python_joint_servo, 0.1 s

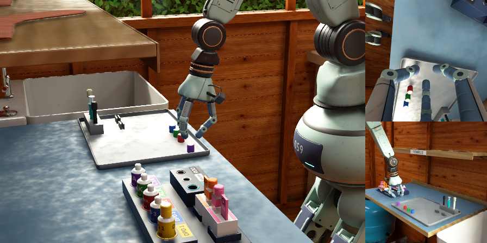R joints 1 17 129 3 15 8, 406 -7 73, 20 1 -98, 96 -21 20, 33, tips 0 -24 146, 21 12 147, -21 12 146. Torso joints 286. Base. Camera 778 1164 512, -27 -91 -32, -96 29 -1
arm.servo_j([0.023, 0.292, 2.253, 0.057, 0.267, 0.134])
arm.gripper.move(0.033)
arm.move_thumb(0.000, -0.024, 0.146)
arm.move_index(0.021, 0.012, 0.147)
arm.move_middle(-0.021, 0.012, 0.146)
torso.move(0.286)
base.move(0.000, 0.000, 0.000)

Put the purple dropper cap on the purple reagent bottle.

arm.servo_j([0.085, 0.310, 2.284, 0.143, 0.223, 0.004])
arm.move_thumb(0.000, -0.025, 0.146)
